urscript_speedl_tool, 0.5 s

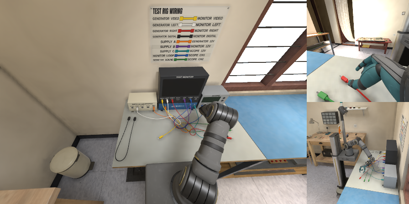R 499 653 351, 73 68 0, 0 -1 -100, 19, tips 13 17 105, 13 62 105, 5 36 62. Base. Head -3 45. Camera 718, 0 71 71, 100 0 0

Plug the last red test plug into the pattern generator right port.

speedl(in_tool([0.008, 0.006, 0.032, -0.11, 0.00, 0.12]), a=5)
rq_move(204)
set_thumb([-0.001, 0.005, -0.001])
set_index([0.002, -0.005, -0.002])
set_middle([0.000, 0.000, 0.000])
set_base([0.000, 0.000, 0.000])
set_head([0.00, 0.00])
